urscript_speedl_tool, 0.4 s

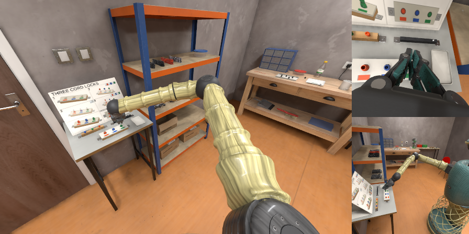R -388 535 738, -30 76 57, 89 0 46, 4. Camera 607, 0 57 82, 100 0 0

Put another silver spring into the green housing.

speedl(in_tool([-0.011, 0.002, 0.023, 0.00, 0.00, 0.00]), a=5)
rq_move(255)
